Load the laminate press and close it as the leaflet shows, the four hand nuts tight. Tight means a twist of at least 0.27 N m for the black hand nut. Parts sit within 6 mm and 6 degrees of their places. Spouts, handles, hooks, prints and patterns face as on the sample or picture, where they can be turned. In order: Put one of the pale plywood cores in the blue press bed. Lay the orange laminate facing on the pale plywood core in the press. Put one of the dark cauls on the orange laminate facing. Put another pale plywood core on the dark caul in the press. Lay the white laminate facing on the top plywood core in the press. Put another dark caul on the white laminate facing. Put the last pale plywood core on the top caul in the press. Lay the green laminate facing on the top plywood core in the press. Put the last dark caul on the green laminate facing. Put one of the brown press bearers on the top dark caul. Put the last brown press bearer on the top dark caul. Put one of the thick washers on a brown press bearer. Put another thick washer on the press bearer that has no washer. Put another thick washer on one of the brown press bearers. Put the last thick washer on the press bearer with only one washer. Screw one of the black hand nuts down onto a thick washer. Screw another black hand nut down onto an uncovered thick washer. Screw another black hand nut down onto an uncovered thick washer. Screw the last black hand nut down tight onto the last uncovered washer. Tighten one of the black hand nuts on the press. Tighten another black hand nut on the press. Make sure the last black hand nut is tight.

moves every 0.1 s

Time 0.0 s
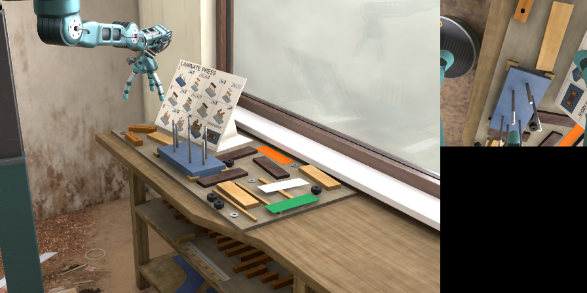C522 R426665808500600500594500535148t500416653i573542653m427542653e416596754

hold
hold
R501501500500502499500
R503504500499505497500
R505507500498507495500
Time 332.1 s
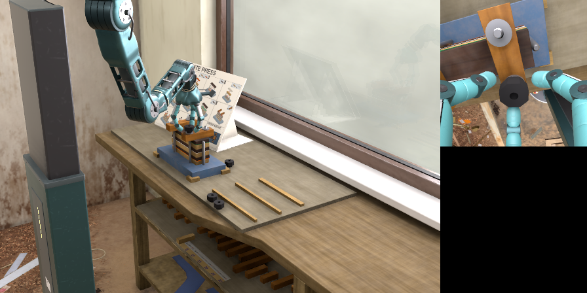C522 R471682758500600500478500402050t500467652i529517652m471517652e439639682

R500496499
R500492500
R500485501
R500479500
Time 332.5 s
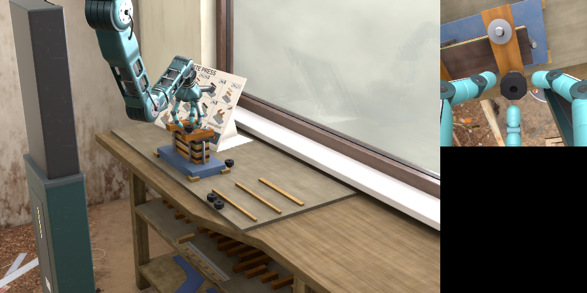C522 R471677757500600500478500402050t500467652i529517652m471517652e439638683

R504481489t500501500i499499500m501499500
R511490470t500506499i493496498m507496498
R515499455t500502500i499499500m502499500
R517504450t500504499i495497499m505497499
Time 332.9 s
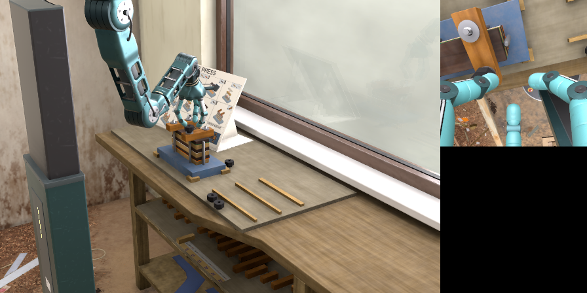C522 R475674744500600500478500402042t500471652i526515652m475514652e439641677

R517508450t500498501i501501501m498501501
R516511451499499500500
R516513453
R516515454499499500500
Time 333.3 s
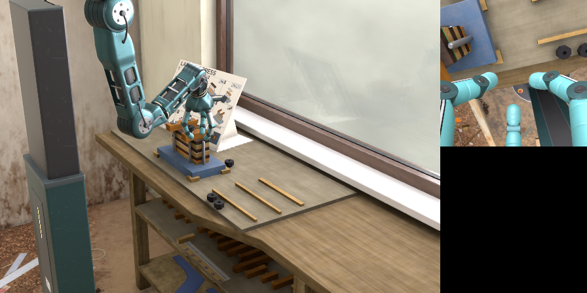C522 R482678723500600500479500402044t500469653i526515652m474515652e436644664

R516517453500498500500
R516519454
R515523456499498500500
R514528458
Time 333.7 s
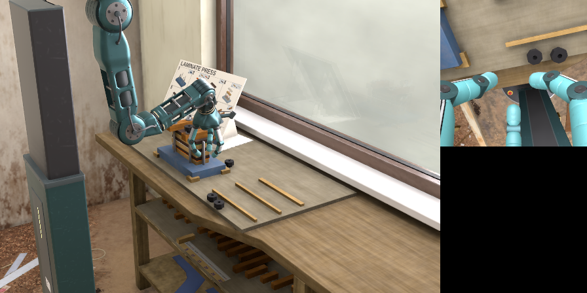C522 R489687704499600500482500402044t500469653i526515652m474515652e431645656

R511530466499499500500
R508528477500499499500
R505524487
R502517493
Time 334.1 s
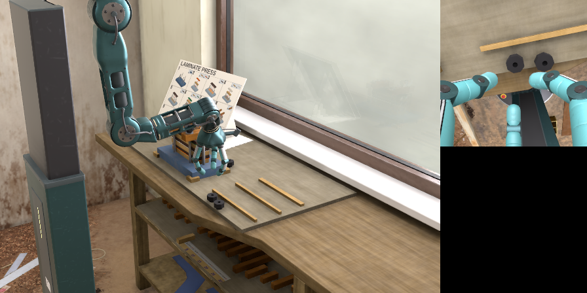C522 R492698695500600500483500401044t500469653i526515652m474515652e428646653

R501510498
R500504500
hold
hold
R500502500
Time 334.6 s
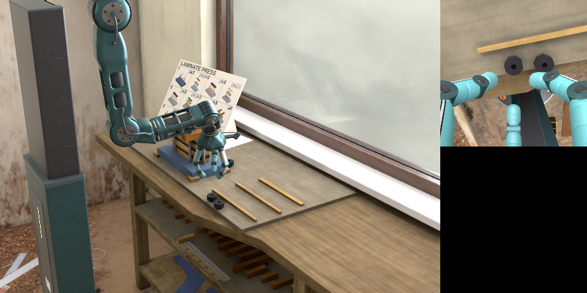C522 R492700695500600500483500401044t500469653i526515652m474515652e427646653

R500509500e501509500
R500517500e501518500
R500521500e501523500
R500520500e501522500
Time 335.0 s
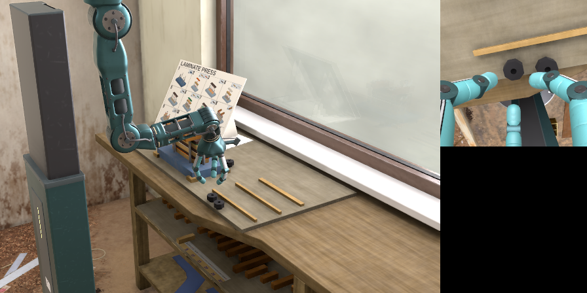C522 R492707695500600500483500401044t500469653i526515652m474515652e427652653

R500514500e501516500
R500506500
R500501500
hold
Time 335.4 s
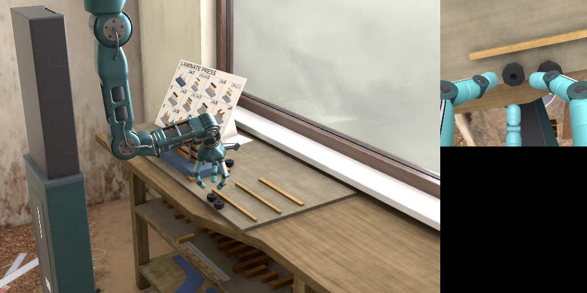C522 R492710695500600500483500401044t500469653i526515652m474515652e427656653

hold
R500503500
R500512500
R500521500
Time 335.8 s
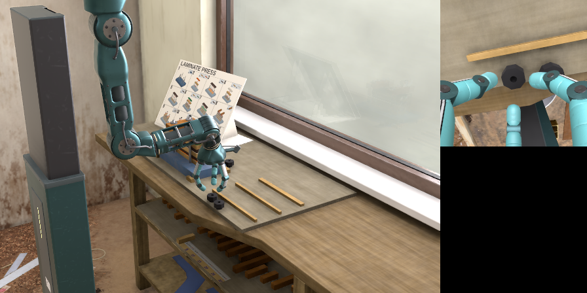C522 R492713695500600500483500401044t500469653i526515652m474515652e427656653

R500521500
R500517500500499500500
R500514500
R500512500
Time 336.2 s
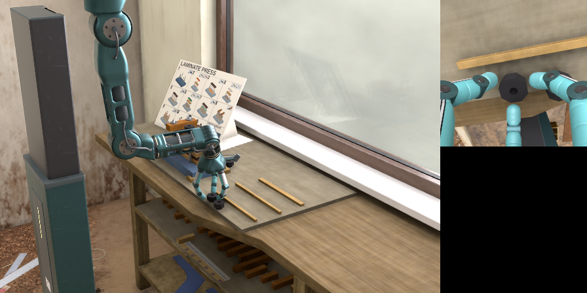C522 R492721695500600500484500401044t500469653i526515652m474515652e428656653

R500507500
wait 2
R500500500t500504500i498499500m502499500
Rt500509500i493496500m507496500
Rt500502500i498499500m502499500
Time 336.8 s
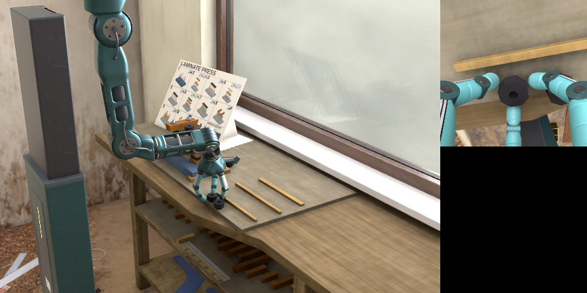C522 R492722695500600500484500401040t500473653i525514652m475514652e428656653

Rt500505498i493496498m507496498
Rt500504500i497498500m503498500
Rt500505500i496498500m504498500
Rt500502499i498499499m502499499
Rt500505497i492496496m508495496
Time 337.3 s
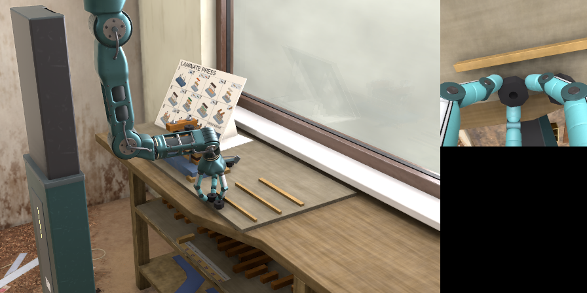C522 R492722695500600500484500401032t500476653i521512653m479512653e428656653

Rt500509495i487493493m513493493
Rt500510496
hold
Ri489494495
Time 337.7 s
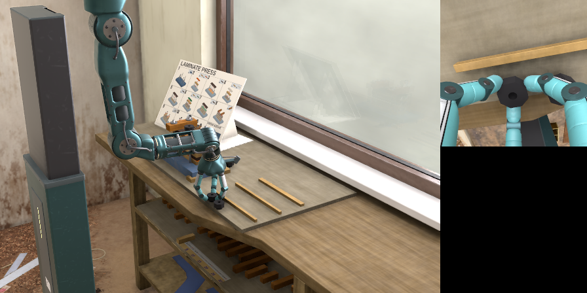C522 R492722695500600500484500401030t500476652i520512651m480512651e428656653

hold
hold
R500495500
R500490500
R500485500
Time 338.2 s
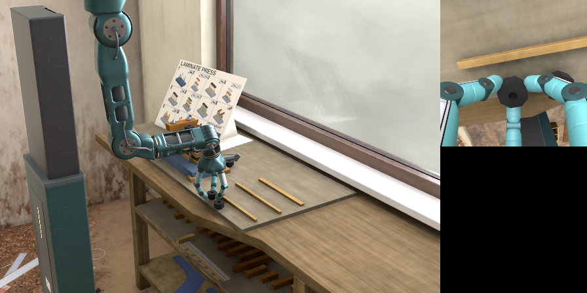C522 R492719695500600500484500401030t500476652i520512651m480512651e428656653

R499481501
R494468505499497500500
R488457511499493500500
R481455518500489501500
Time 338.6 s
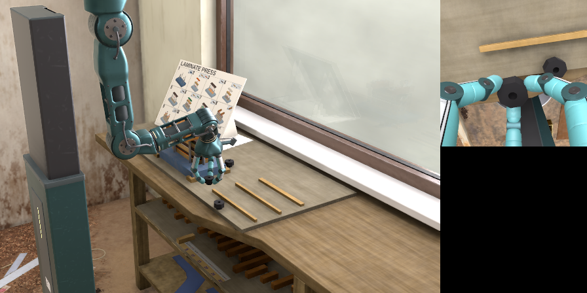C522 R488704698501600500491500400030t500476652i520512651m480512651e427656653

R474460525500485501500
R471466529500482501500
R471472532500481501500
R473476534500481501500
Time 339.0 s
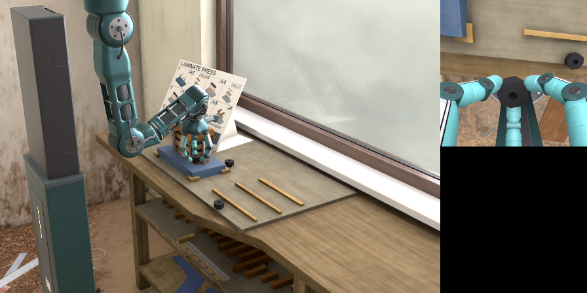C522 R476691710500600499517499401030t500476652i520512651m480512651e429656655

R474480534500481501500
R476482535501481500500
R477484535501481500500
R479485536500481501500
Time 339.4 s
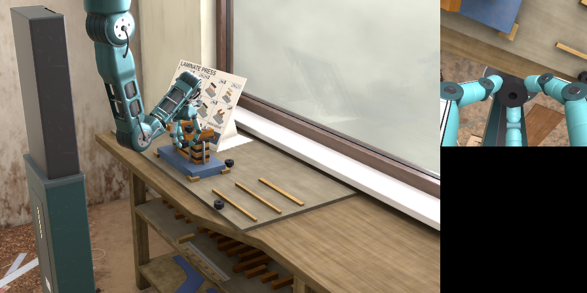C522 R466683725501600500543499410030t500476652i520512651m480512651e434654663

R481487537500481501500
R483488538500481501500
R484489538501481501500
R487490539501481501500
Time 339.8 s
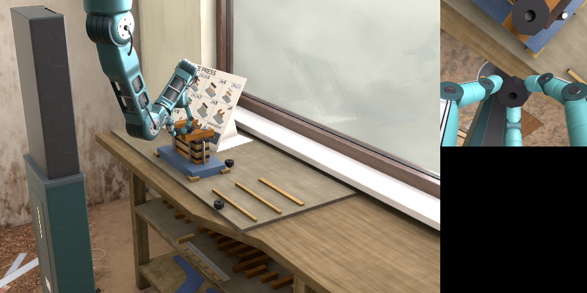C522 R459678741500600499567500426030t500476652i520512651m480512651e440651676

R488491540501481500500
R490492541500481500500
R491493541500481500500
R493494541501481501500
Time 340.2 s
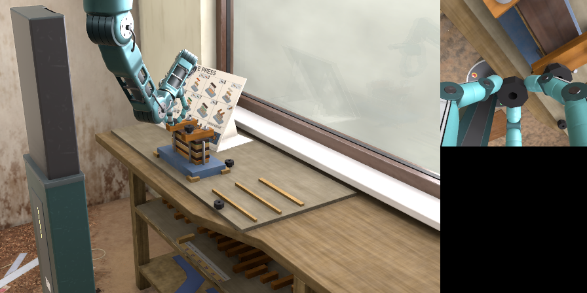C522 R455675759500600499585499448030t500476652i520512651m480512651e443643692

R496495542501481501500
R498497543501481500500
R499499543501481500500
R500501537500484500500
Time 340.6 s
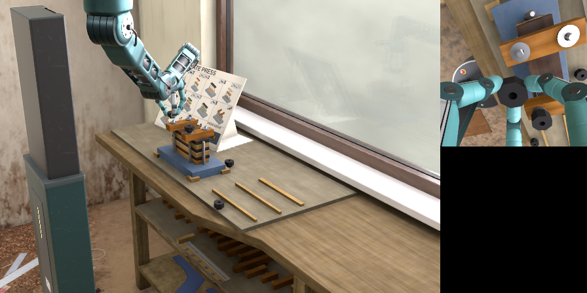C522 R454674777500600500596500473030t500476652i520512651m480512651e447629710

R500503529500488500500
R500506519501492500500
R501506510501495500500
R501504504i490493495m511493495
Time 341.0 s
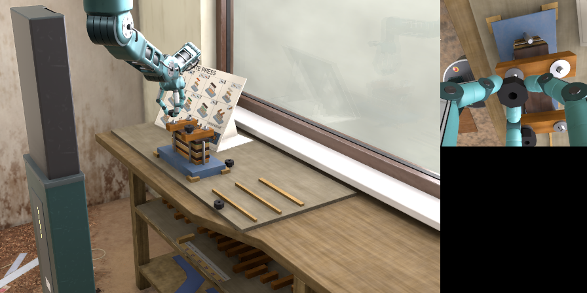C522 R454676784500600500599500484030t500476652i520512651m480512651e449617719

hold
hold
R500504499
R500508499
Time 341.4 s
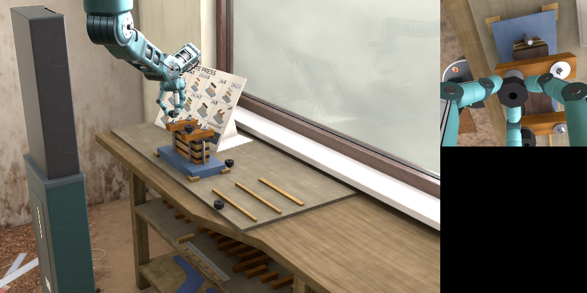C522 R454677784500600500599500484030t500476652i520512651m480512651e449616720

R500509499
R500507499
R500507500
R500507500
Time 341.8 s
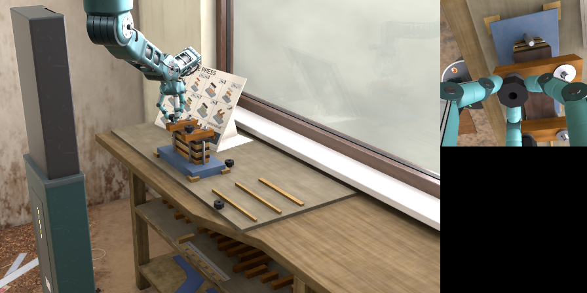C522 R454681784500600500599500484030t500476652i520512651m480512651e449616720

R500504500
Rt500510496i490493496m510493496
Ri490493496m510493496
Ri490493496m510493496
R500502500500501500500t500511495i488492494m512492494
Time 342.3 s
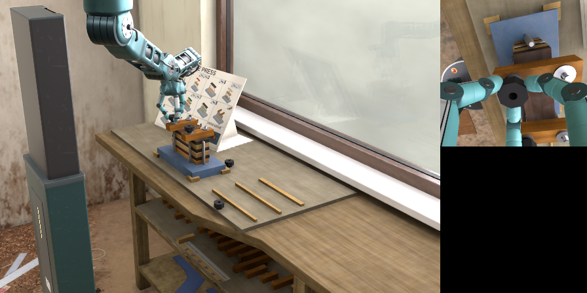C522 R454681784500600500599500484030t500477652i520512651m480512651e449615720

R500501499500507500500t500512495i487491494m513491494
R500499499500515500500i487491494m513491494
R500499500499527500500i487491494m513491494
R500499500499538500500i487491494m513491494
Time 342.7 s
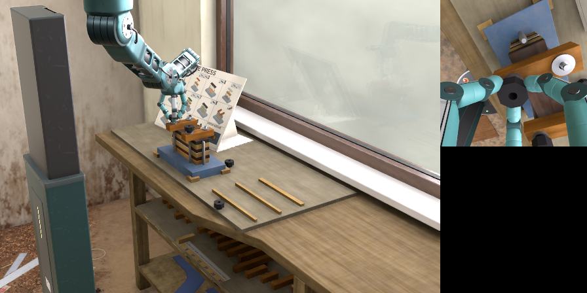C522 R454681784500600499590500456030t500477652i520511651m480512652e448622716

R499499499500544500500i487491494m513491494
R499499499501545500500i487491494m513491494
R499499500501545500500i487491493m513491493
R499500500500544500500i487491493m513491493
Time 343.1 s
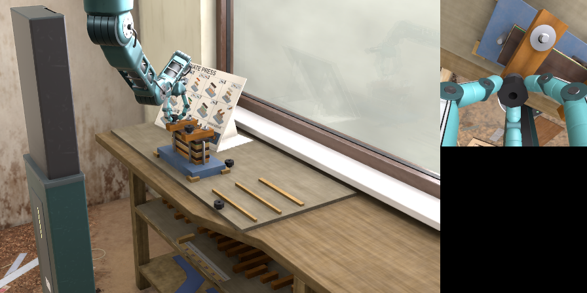C522 R454681784500600500544500410030t500477652i520511652m480512652e443633707

R499499500500545500500i487491493m513491493
R499499500500542500500t500509496i490493495m510493495
R500500500500527500500t500503499i497498499m503498499
R500500500500508500500t500499500i501500500m499500500
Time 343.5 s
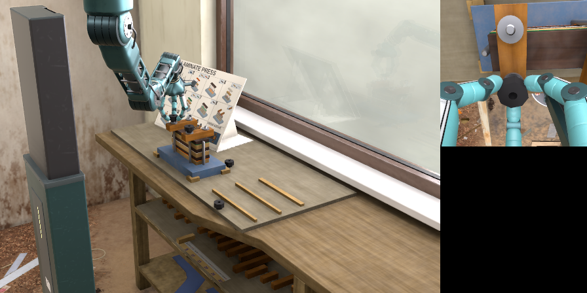C522 R454681784500600500498500400031t500476652i520512652m479512652e438637704

R500500500500481500500t500499500m499501500
R500500500500459500500t500498500i501501500m499501500
R500500500500448500500i501501500m498501500
R500500500500446500500
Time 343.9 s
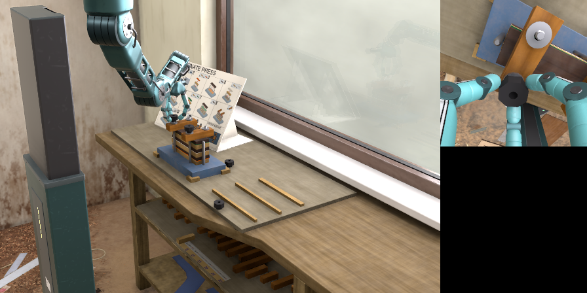C522 R454681784500600500553500415036t500473652i522513652m478513652e442634707

R500500500500445500500
R500500500500446500500t500502500i498499500m502499500
R500499500500453501500t500504500i497498500m503498500
R500499501500459501500i501500500
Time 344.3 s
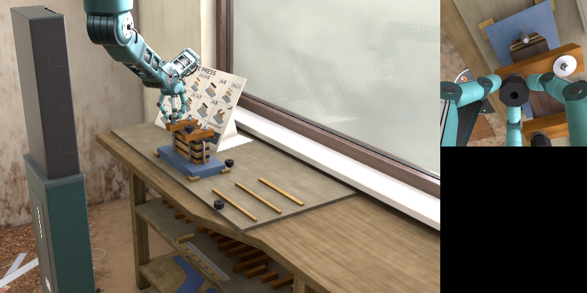C522 R454681784500600500596500472034t500475653i522513652m479512652e448621716

R501500500500466500500t500499500m503498500
R501500500500480500500t500502499i497498499m503498499
R500500500500498500500t500507497i490494496m509495496
R501500501500519500500t500513495i484491493m515491493
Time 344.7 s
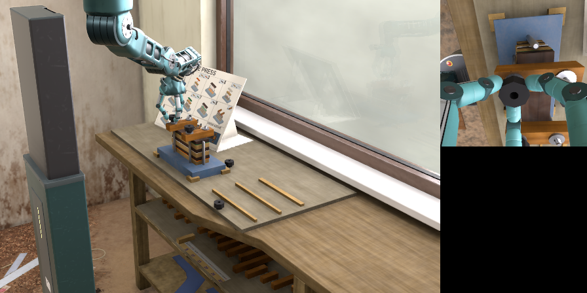C522 R454681784500600500600500491031t500477652i521512652m479512652e450611723

R501500500500534500500t500511496i486492494m514492493
R501500500500543499500t500508497i489493495m512493494
R501500500500548499500t500510496i487493494m513492493
R501500500501552500500i486492494m514492493
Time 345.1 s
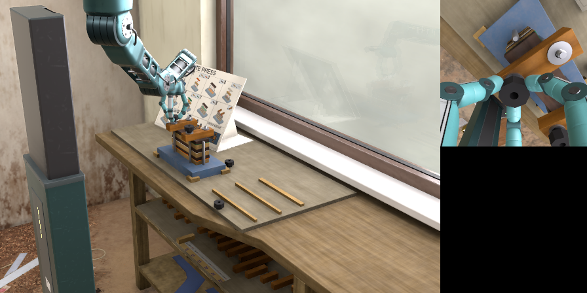C522 R454681784500600499575499433030t500477652i520512652m480512652e446627712

R501500499501553500500t500512495i484491492m516491492
R501500499500553500500
R500500499500553500500
R500500499500542500500t500506498i492496497m508495497
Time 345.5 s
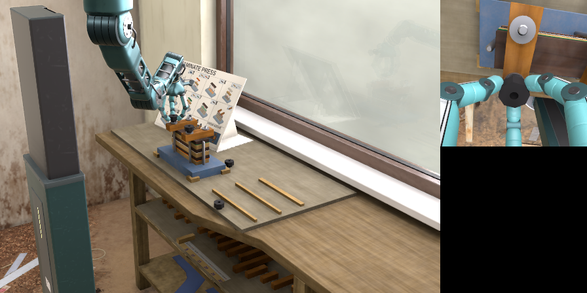C522 R454681784500600500508500400030t500477652i520512652m480512652e439636705

R500500499500522500500t500499500i500500501m501500500
R501500499500496500500i501500500m499500500
R501500499499469499500t500498500i501501500m499501500
R501500499499452500500t500498499i502501499m498501499
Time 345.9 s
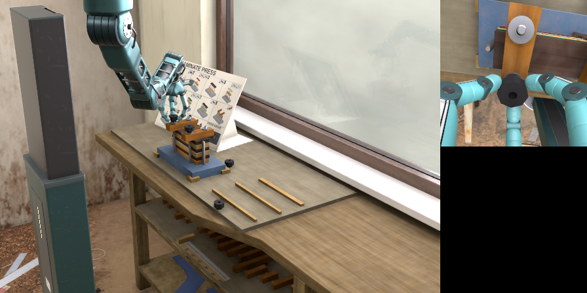C522 R454681784501600499526499403034t500474652i522513652m478513652e439636705

R500500500500446500500t500499500
R500500501501445501500
R500500500500445501500t500501500
R500499500500449500500t500498500i497499501m503498501
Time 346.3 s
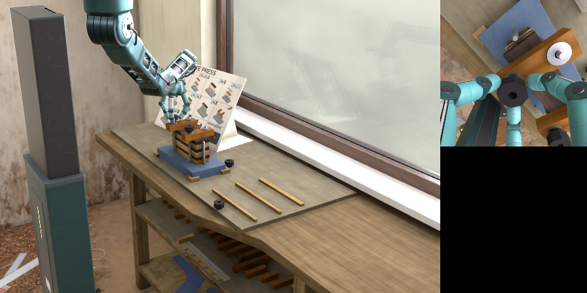C522 R454681784500600499587500451037t500473652i523513652m477513652e446627712

R500499501501456500500m503498501
R500500501500461500500
R500500500500473500500i502501500m504498500
R499499500t500503499i496497498m505497498
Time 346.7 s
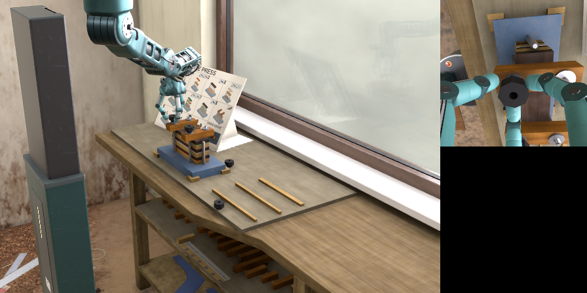C522 R454681784500600500600500496036t500471652i522513653m479512653e449612722

R500500500500509500500t500509497i489494495m511493494
R500500501500526500500t500513496i483490492m517490491
R500500500500537500500t500509497i487492494m514492493
R500499500500544500500t500505498i490494495m511494494
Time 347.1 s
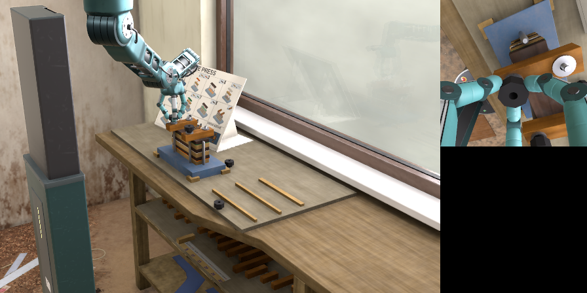C522 R454681784500600500591500458030t500475651i520511652m480512652e448621716

R500499500500549500500
R500500500500553500500
R500499500500553500500t500507498i488494495m513493494
R500499499501553500500t500508497i487493494m515492493
